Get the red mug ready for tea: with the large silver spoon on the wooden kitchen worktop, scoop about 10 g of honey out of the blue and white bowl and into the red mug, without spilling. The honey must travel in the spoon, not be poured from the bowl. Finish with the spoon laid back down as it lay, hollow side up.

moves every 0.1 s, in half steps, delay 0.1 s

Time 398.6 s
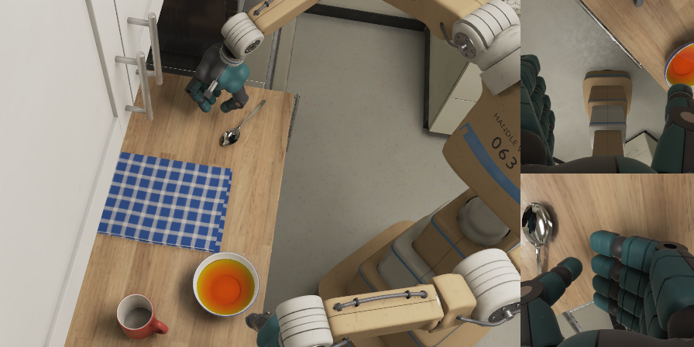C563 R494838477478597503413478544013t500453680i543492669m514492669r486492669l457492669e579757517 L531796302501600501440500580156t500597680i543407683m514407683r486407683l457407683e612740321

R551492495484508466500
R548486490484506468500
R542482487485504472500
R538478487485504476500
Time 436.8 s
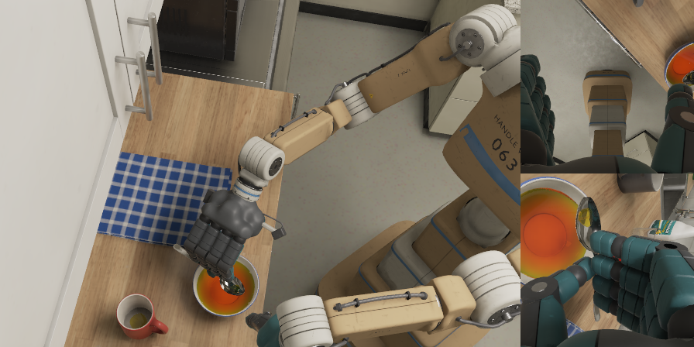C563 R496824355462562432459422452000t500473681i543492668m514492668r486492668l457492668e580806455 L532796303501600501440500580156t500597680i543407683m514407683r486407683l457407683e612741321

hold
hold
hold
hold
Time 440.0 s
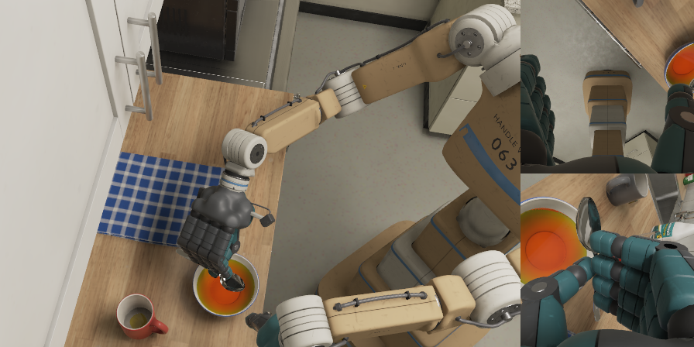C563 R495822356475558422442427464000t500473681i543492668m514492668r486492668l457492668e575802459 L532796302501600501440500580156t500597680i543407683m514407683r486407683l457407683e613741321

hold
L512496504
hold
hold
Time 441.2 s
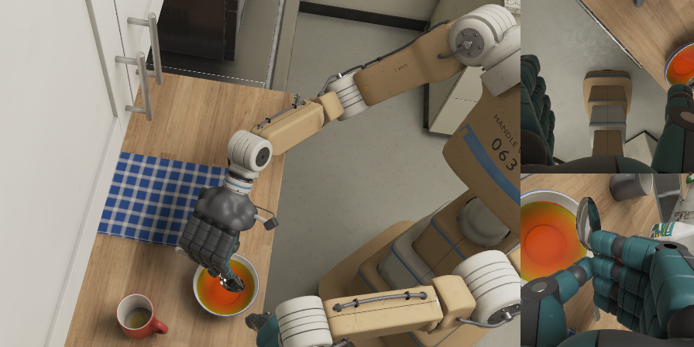C563 R495823355469561427451424458000t500473681i543492668m514492668r486492668l457492668e577804457 L531796302501600501440500580156t500597680i543407683m514407683r486407683l457407683e612740321

R506500497512500516500
R506498499509500511500
R504498501507500509500
hold
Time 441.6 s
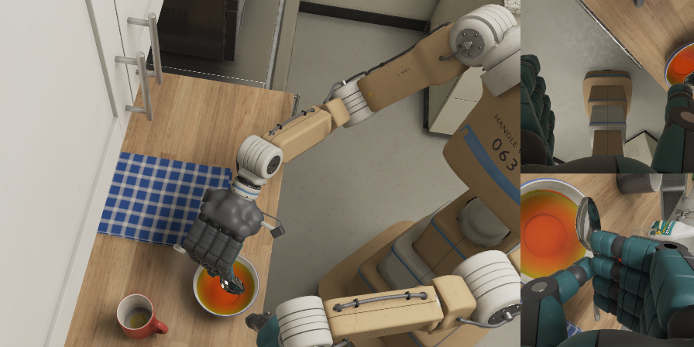C563 R495824355463562431458423452000t500473681i543492668m514492668r486492668l457492668e579806455 L531796302501600501440500580156t500597680i543407683m514407683r486407683l457407683e612740321

hold
R504498499
R504508499504500502500
R504520499509500507500
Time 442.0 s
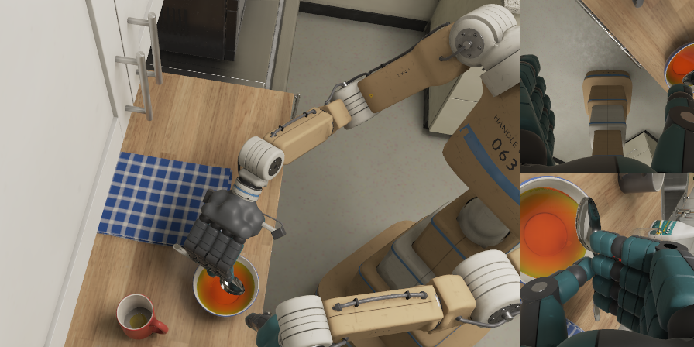C563 R495825355462563433460423451000t500473681i543492668m514492668r486492668l457492668e580806454 L531796302501600501440500580156t500597680i543407683m514407683r486407683l457407683e612740321

R507524495514500514500
R511520493520500521500
R511510493523500523500
R511504493523500523500
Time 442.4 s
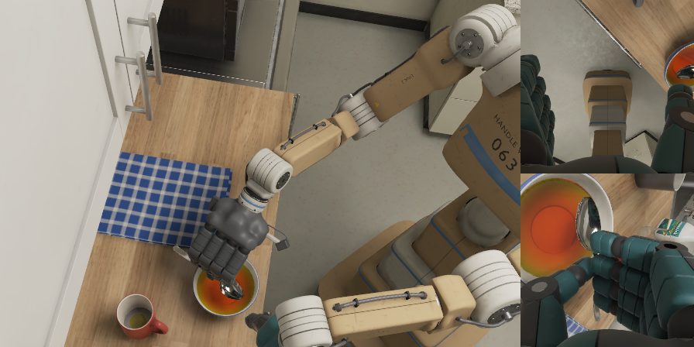C563 R496830354453566442470426440000t500473681i543492668m514492668r486492668l457492668e586810447 L531796302501600501440500580156t500597680i543407683m514407683r486407683l457407683e612740321

R511500491523500525500
R513502492525502525500
R513504490525502523500
R513504490521500521500
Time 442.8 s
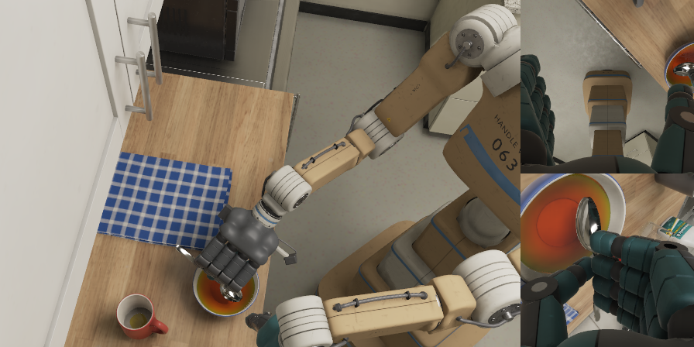C563 R498831353441566454483434427000t500473681i543492668m514492668r486492668l457492668e596814436 L531796302501600501440500580156t500597680i543407683m514407683r486407683l457407683e612740322

R511502493516500516500
R508498497511500511500
hold
R504496499502502502500
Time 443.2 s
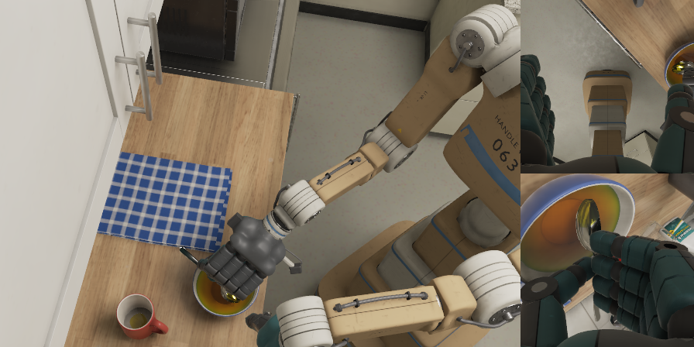C563 R499832352435565460488439421000t500473681i543492668m514492668r486492668l457492668e601815432 L532796302501600501440500580156t500597680i543407683m514407683r486407683l457407683e612740322

hold
hold
hold
hold
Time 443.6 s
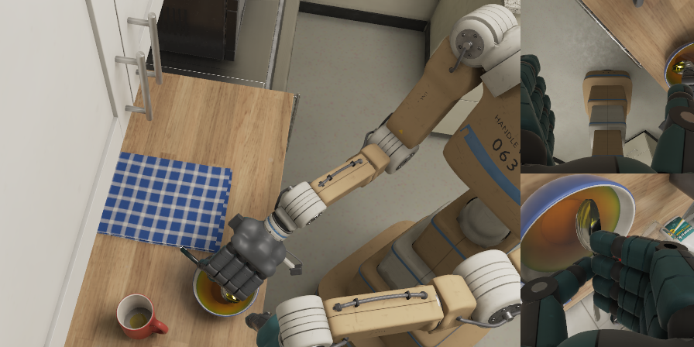C563 R499832352435565460488439421000t500473681i543492668m514492668r486492668l457492668e601815431 L531796302501600501440500580156t500597680i543407683m514407683r486407683l457407683e612740322

hold
hold
hold
hold
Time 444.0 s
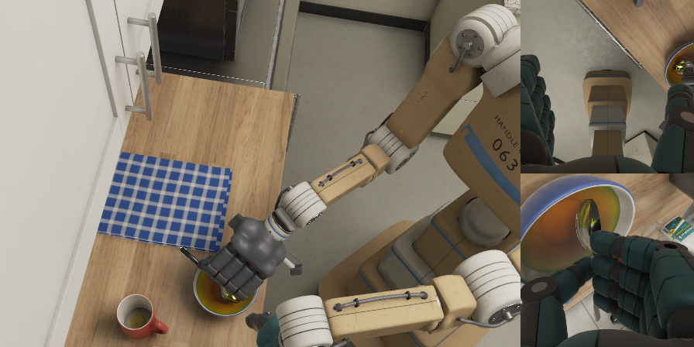C563 R499832352435565460488439421000t500473681i543492668m514492668r486492668l457492668e601815431 L531796302501600501440500580156t500597680i543407683m514407683r486407683l457407683e612740322

hold
hold
R493490509479500479500
R486484516457500456500
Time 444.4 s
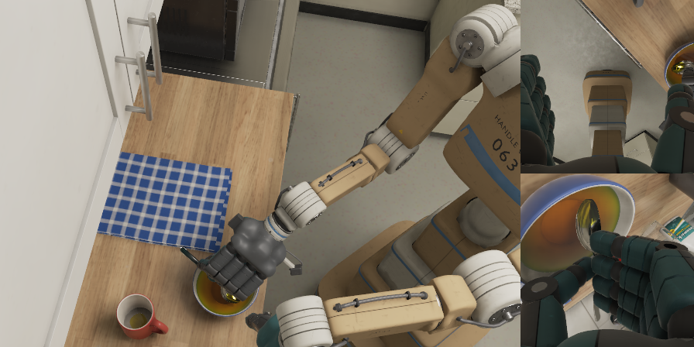C563 R498832352439566456484435425000t500473681i543492668m514492668r486492668l457492668e598814434 L532796302501600501440500580156t500597680i543407683m514407683r486407683l457407683e612740322

R483474522447498445500
R485470520443500440500
R490460517449500443500
R495454507456500450500
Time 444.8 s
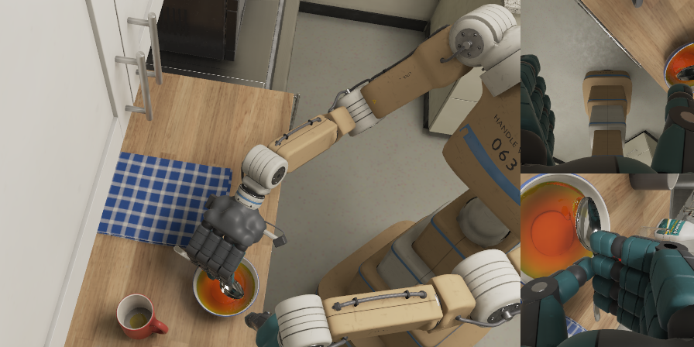C563 R495828355463564433457424451000t500473681i543492668m514492668r486492668l457492668e582808451 L531796303501600500440500580156t500597680i543407683m514407683r486407683l457407683e612740322

R500462502470500464500
R502480502
hold
hold
